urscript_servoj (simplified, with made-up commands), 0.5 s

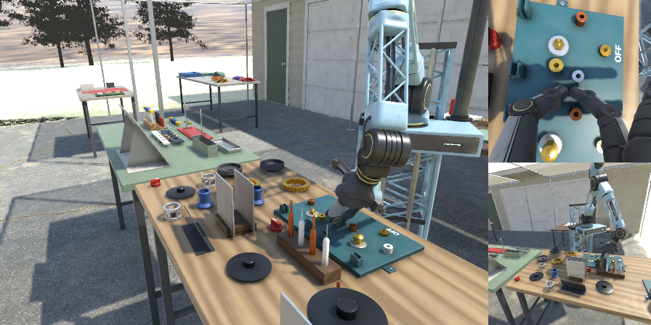R joints 19 41 13 111 -36 56 -120, 568 -171 898, -37 -31 -88, -76 65 9, 1, tips 0 -15 176, 30 124 157, 0 9 178, -30 125 157. Torso joints 533. Base. Camera 1430 -121 1362, -88 -34 -33, -36 93 -3
servoj([0.3247, 0.7213, 0.2345, 1.9340, -0.6305, 0.9765, -2.0916])
rq_move(254)
set_thumb([0.000, -0.015, 0.176])
set_index([0.030, 0.124, 0.157])
set_middle([0.000, 0.009, 0.178])
set_ring([-0.030, 0.125, 0.157])
set_torso([0.533])
set_base([0.000, 0.000, 0.0000])

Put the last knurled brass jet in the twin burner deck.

servoj([0.3862, 0.6422, 0.2667, 1.9879, -0.6284, 0.9135, -2.1764])
rq_move(196)
set_thumb([0.000, -0.031, 0.176])
set_index([0.030, 0.124, 0.158])
set_middle([0.000, 0.029, 0.178])
set_ring([-0.030, 0.124, 0.157])
set_base([0.000, 0.000, 0.0001])
